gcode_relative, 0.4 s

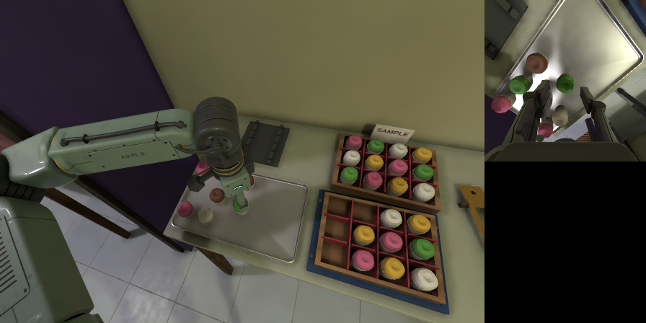R 589 -15 82, 0 1 -100, -74 -67 0, 54. Base. Camera 381 -157 584, 50 27 -82, 31 -94 -12

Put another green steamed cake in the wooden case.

G91 G1 X0.5 Y-0.5 Z-15.5
